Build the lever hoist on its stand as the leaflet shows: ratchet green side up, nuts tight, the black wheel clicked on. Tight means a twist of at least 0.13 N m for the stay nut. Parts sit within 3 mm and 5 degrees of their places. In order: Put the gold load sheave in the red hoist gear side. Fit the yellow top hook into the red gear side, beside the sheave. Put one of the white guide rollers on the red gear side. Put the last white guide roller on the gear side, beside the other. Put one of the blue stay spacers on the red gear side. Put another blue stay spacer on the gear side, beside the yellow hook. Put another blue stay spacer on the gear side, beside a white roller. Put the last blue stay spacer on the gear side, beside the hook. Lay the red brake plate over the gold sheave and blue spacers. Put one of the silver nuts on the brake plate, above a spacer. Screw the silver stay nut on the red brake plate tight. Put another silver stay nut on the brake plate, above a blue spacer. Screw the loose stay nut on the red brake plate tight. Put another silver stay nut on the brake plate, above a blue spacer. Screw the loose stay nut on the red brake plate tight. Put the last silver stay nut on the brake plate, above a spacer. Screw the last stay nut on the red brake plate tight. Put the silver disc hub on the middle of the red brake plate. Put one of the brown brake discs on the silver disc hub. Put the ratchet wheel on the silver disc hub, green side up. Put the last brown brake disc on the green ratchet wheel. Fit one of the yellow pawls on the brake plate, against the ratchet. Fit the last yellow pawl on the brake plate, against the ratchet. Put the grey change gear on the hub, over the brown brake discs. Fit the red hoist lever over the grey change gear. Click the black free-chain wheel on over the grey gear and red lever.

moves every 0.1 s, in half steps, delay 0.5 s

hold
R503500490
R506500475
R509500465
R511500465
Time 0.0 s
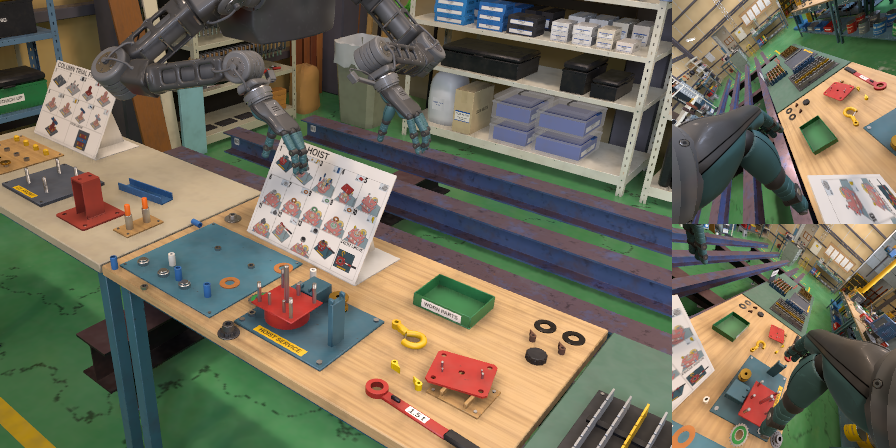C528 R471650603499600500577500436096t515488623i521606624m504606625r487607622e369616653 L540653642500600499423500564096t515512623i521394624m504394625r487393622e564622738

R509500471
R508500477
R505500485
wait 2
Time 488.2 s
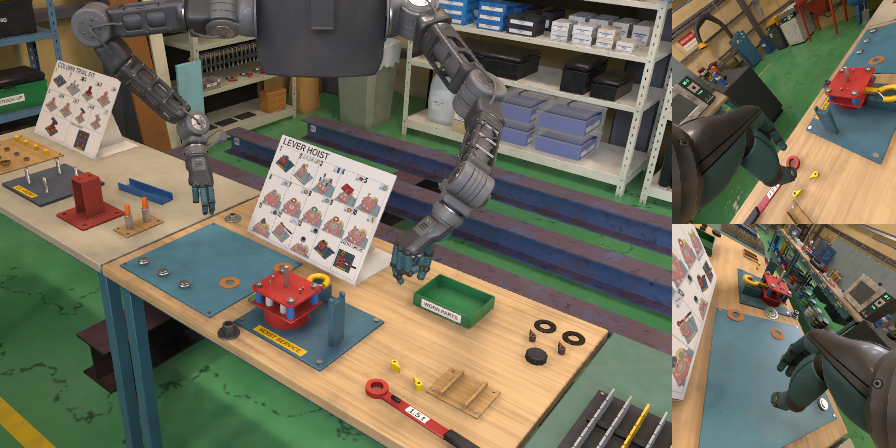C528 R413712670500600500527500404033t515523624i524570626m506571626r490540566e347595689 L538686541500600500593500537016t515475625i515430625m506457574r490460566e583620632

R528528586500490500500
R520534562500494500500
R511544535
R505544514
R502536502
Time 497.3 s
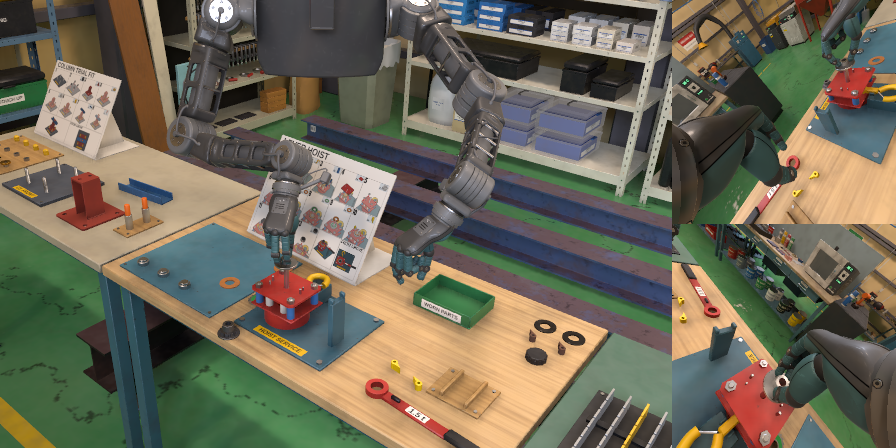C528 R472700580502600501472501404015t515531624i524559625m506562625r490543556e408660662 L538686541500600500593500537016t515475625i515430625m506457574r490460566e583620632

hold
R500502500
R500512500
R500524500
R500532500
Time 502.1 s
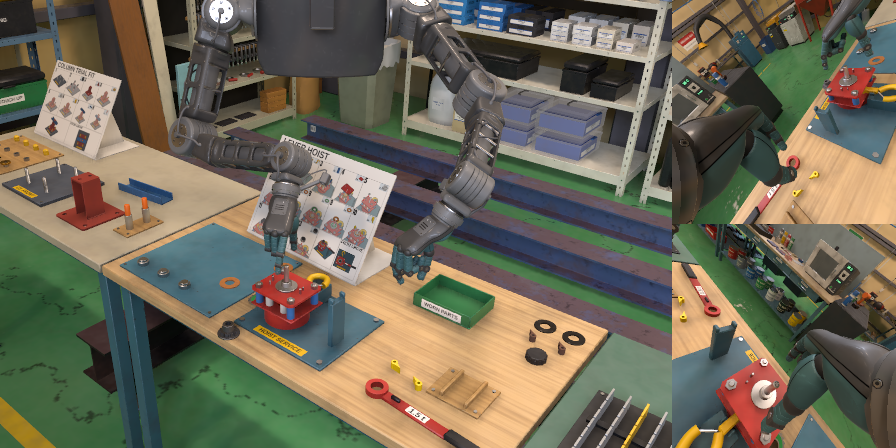C528 R471701581503600500472501404060t515495624i515595625m506544574r490540566e408661664 L539686541500600500593500537016t515475625i515430625m506457574r490460566e583620632

R417546574491504471500t500505499i501491499m500500498r500500498
R420550570493504473500t500499500i500498500m500499500r500500501
R428554565494504474500t501508499i501494499m500500499r500500499
R437554556494502478500t500501500i500504500m500500501r500500501
R450556547494502484500
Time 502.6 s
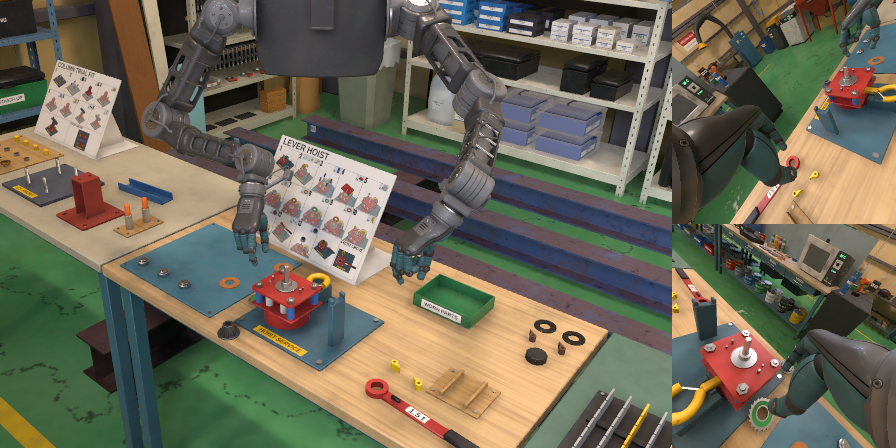C528 R453708596519598495469500405030t515515625i515577625m506544574r490540566e385656685 L538686541500600500593500537016t515475625i515430625m506457574r490460566e583620632

R465552531495502488500t499497501
R480548520497502492500e512506523
R493538509498500496500t500499500
R500526500498500498500
hold
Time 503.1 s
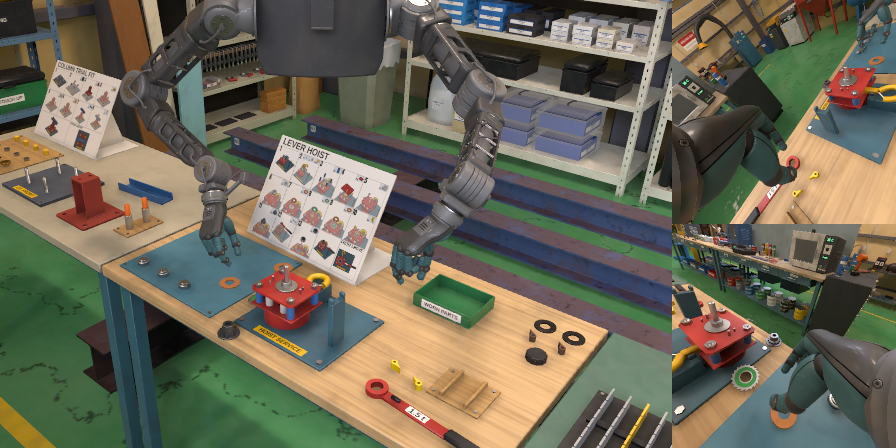C528 R435720613540591488467502406022t516520624i516571625m506543573r490540565e369642706 L538686541499600500593500537016t515475625i515430625m506457574r490460566e583620632

hold
hold
hold
hold
R502502498
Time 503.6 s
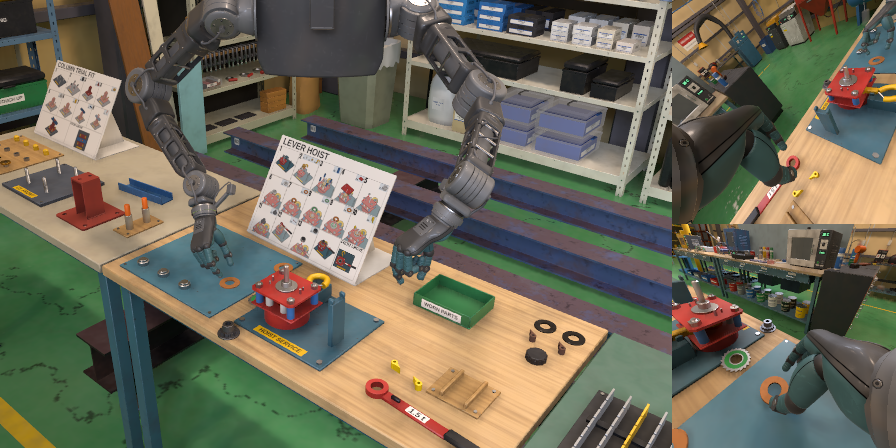C528 R430731618546588485467501406027t515517624i515576625m506543574r490540566e371643712 L538686541500600500593500537016t515475625i515430625m506457574r490460566e583620632

R504504496
R505506493
R508506495
R508506495
R508506495
R505506493
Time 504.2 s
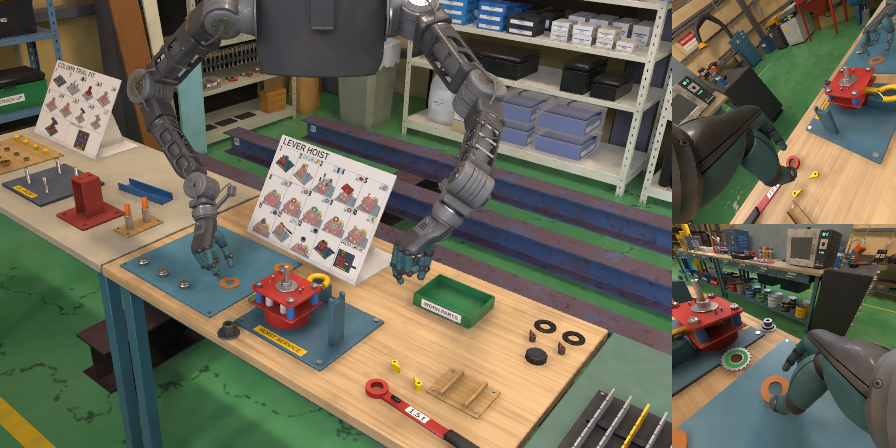C528 R430731617546588485467501406027t515517624i515576625m506543574r490540566e372643712 L538686541500600500593500537016t515475625i515430625m506457574r490460566e583620632

R502508496
R500512500
R500514502
R500512500
R500508500
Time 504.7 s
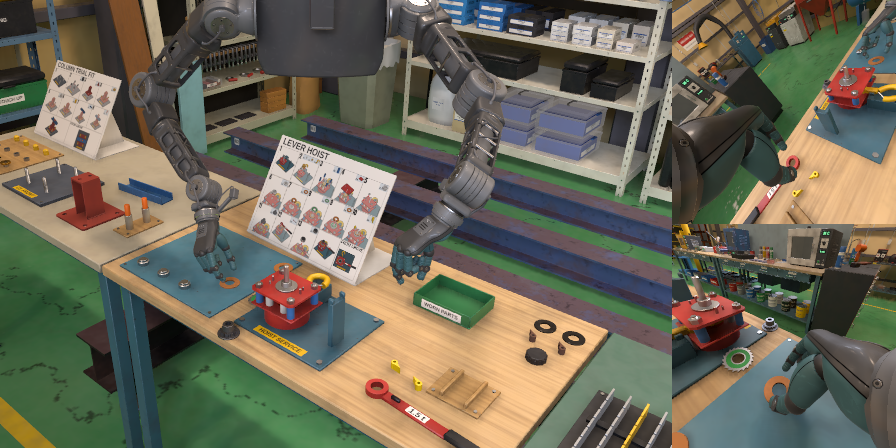C528 R432733616546588485467501406027t515517624i515576625m506543574r490540566e373645711 L538686541500600500593500537016t515475625i515430625m506457574r490460566e583620632

R500508500
R500508500
R500508500
R500506500
R500506500
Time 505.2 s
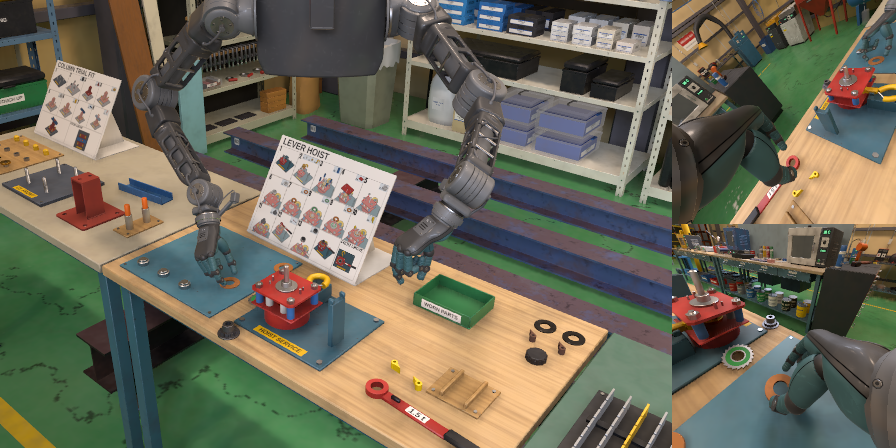C528 R432735616546588485467501406027t515517624i515576625m506543574r490540566e375647711 L538686541500600500593500537016t515475625i515430625m506457574r490460566e583620632

R500506500
R500506500i500500501
R500500500
Ri499501501
Rt499501500
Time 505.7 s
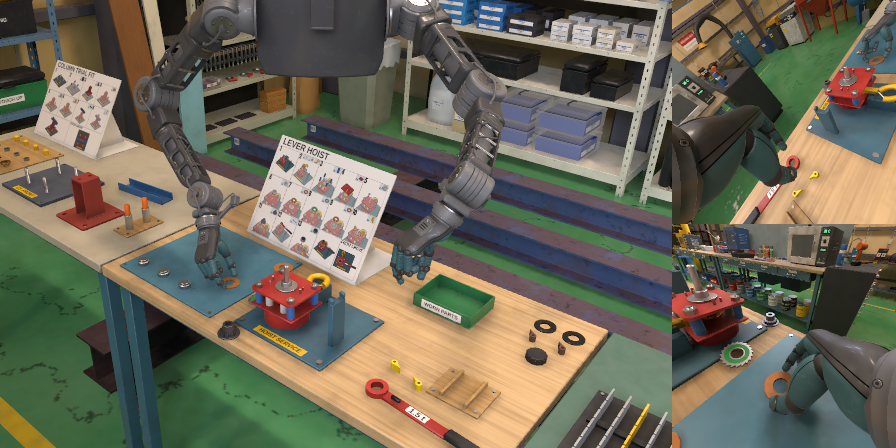C528 R432737616546588485467501406027t515517624i515576625m506543574r490540566e376648711 L538686541500600500593500537016t515475625i515430625m506457574r490460566e583620632

Ri499501500
hold
Rt500501500
Rt500505500i500494500
hold
Rt500505500i500499500
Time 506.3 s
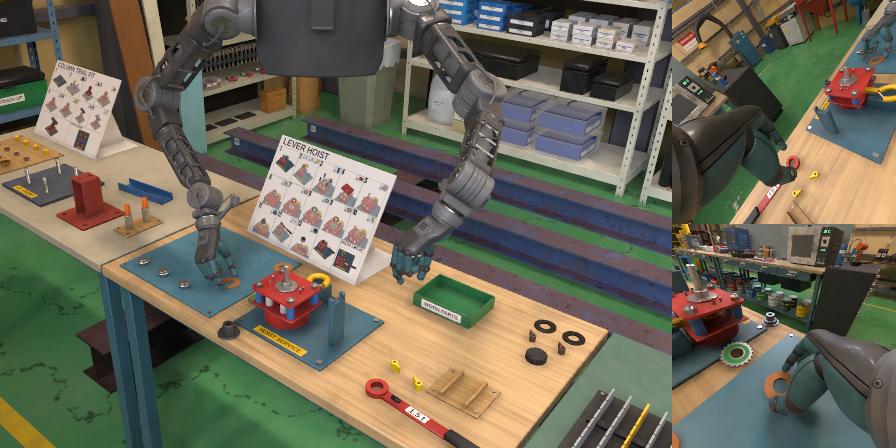C528 R432737616546588485467501406028t515517624i515576626m506543574r490540566e376648711 L538686541500600500593500537016t515475625i515430625m506457574r490460566e583620632

Rt500505500
hold
Rt499505500
Rt499505500
Rt499504499i500493499
Rt500508498i501490498m500500498r500500498
Ri501490498m500500497r500500497
Rt500509498i501492498m500500497r500500497
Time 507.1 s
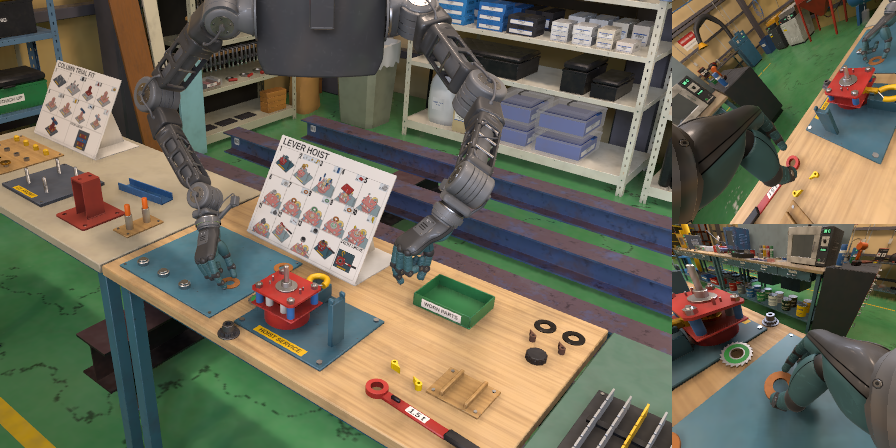C528 R432737616546588485467501406022t516522625i515575626m506543574r490540566e376648711 L538686541500600500593500537016t515475625i515430625m506457574r490460566e583620632

Rt500511497i501491498m500500497r500500497
Rt500512497i501489498m500500497
Rt500513497i501488498m500500497r500501498
Rt500514497i501487497m500500497r500501498
Rt500516497i501486497r500501498
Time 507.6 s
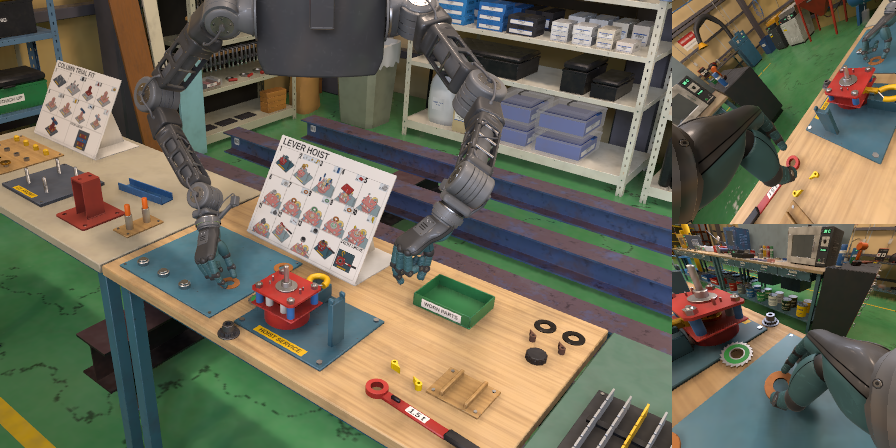C528 R432737616546588485467501406020t516523625i515571625m506543571r490540563e376648711 L538686541500600500593500537016t515475625i515430625m506457574r490460566e583620632

Rt501517496i502485496m500501498r500501498
Rt501518496i502484496m500501498r500501498
Rt501519495i502483496r500501498
Rt501520494i502482495m500500498r500501498
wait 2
R502482500502500500500
R504460498502498500500
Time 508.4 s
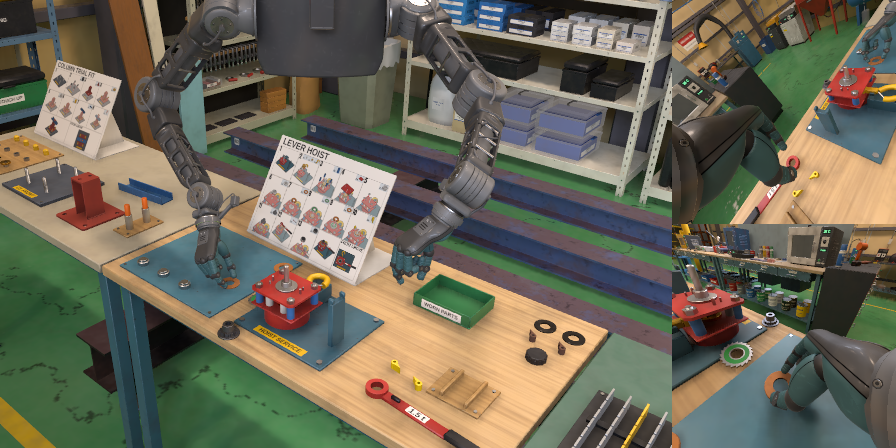C528 R432737616546588485467501406020t516523625i516571625m506545565r490542558e376648711 L538686541500600500593500537016t515475625i515430625m506457574r490460566e583620632

R513434487500492500500t500517496i501484496m500501499r500500499
R524422476500486500500t500515497i501486497
R538414460500482500500t500509498i501492498
R549416449500478500500t500511498i501490498
R559422442500474500500t500509498i501492498
R564428438500472500500t500511498i501490498
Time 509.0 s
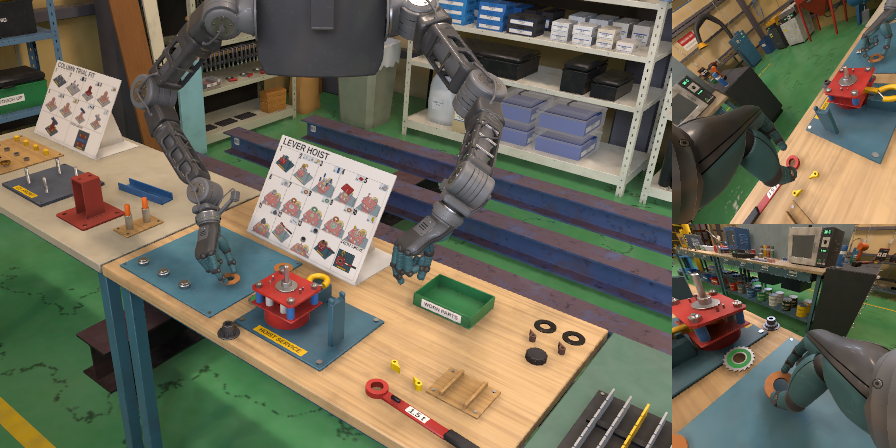C528 R433732615546588486467502405020t516523624i516571625m506544563r490543556e374646710 L538686541500600500593500537016t515475625i515430625m506457574r490460566e583620632

R568434433500470500500t500513497i501488497
R570440431500470500500t500511498i501490498
R570448431502472500500t500510498i501491498
R570454433502476498500t501512498i502489498
R564466438500480498500t500510498i501491498e535506420
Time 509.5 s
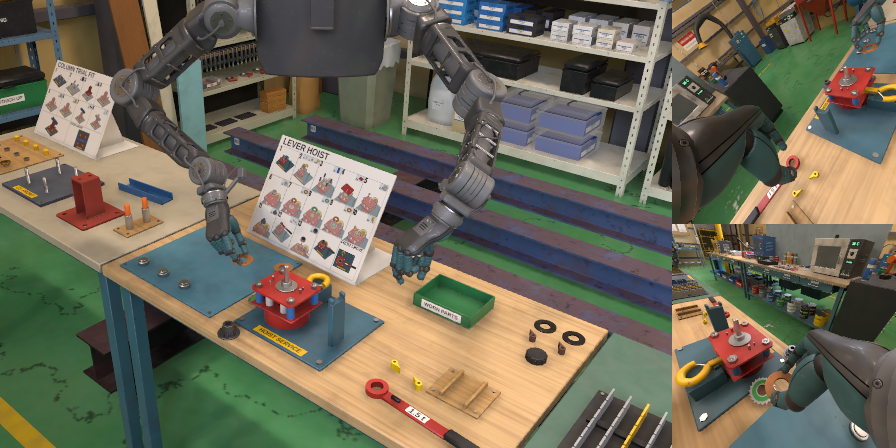C528 R445712604547588494485501401020t516523624i515572625m506545563r490543556e365639695 L538686541500600500593500537016t515475625i515430625m506457574r490460566e583620632

R557476446500484500500t501509498i501492498
R546492455500488500500
R535504467500492500500
R520516480
R507518491
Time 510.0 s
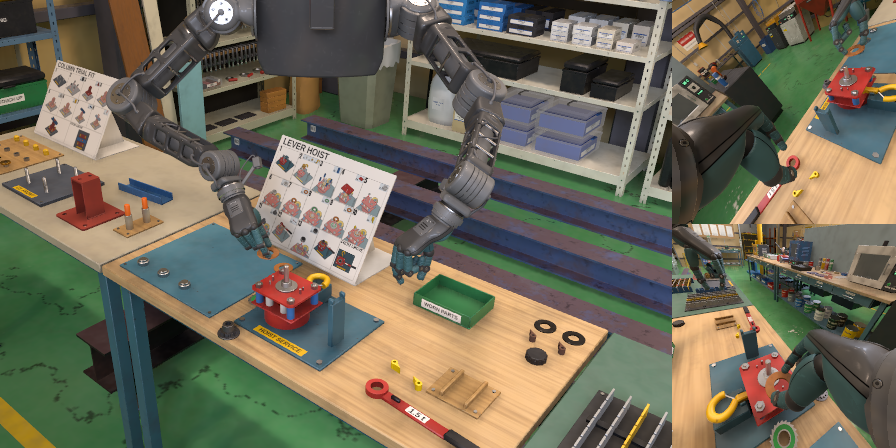C528 R462699588548588506508502400020t515524625i516572625m506545562r490543556e370640672 L538686541500600500593500537016t515475625i515430625m506457574r490460566e583620632

R500514500
hold
hold
hold
hold
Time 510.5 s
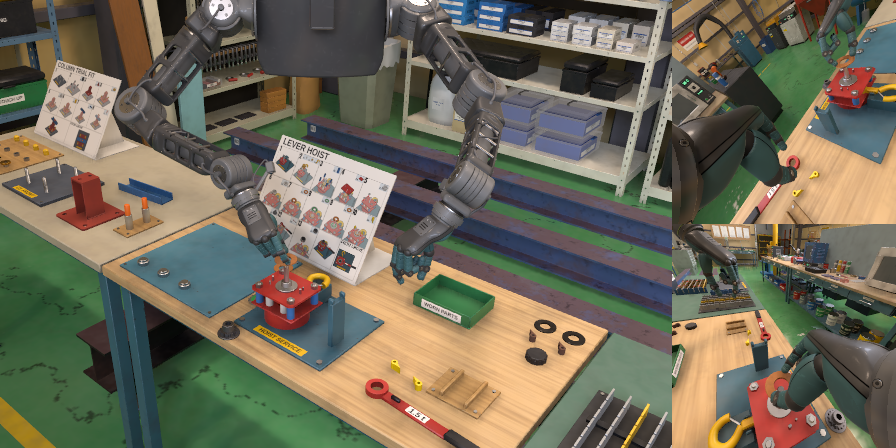C528 R471699579547588510516502401020t516524624i515572625m506545563r490543556e378642660 L538686541500600500593500537016t515475625i515430625m506457574r490460566e583620632

R500510498502500500500
R502522496506500499500
R502530496510500501500
R502530496512500501500
R499530494512500503500
R499528494512500503500
R502522496508500501500
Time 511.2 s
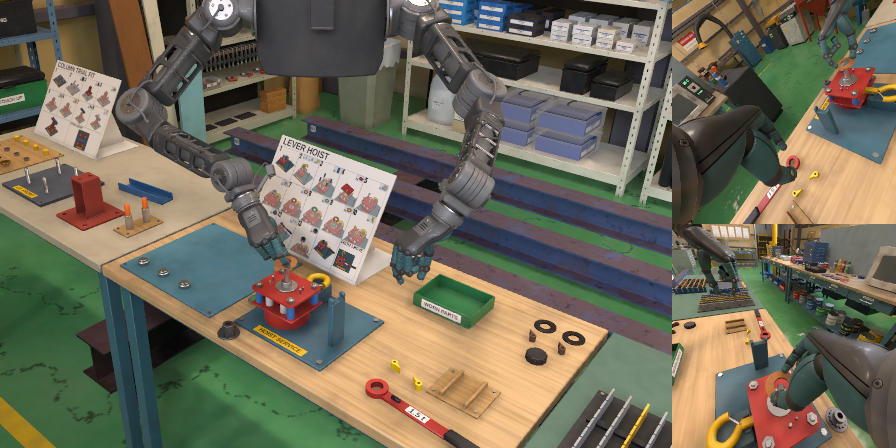C528 R471700579547588510516502401020t516524624i515572625m506545562r490543556e379643660 L538686541500600500593500537016t515475625i515430625m506457574r490460566e583620632

R500516498
R500510498502500500500
hold
hold
hold
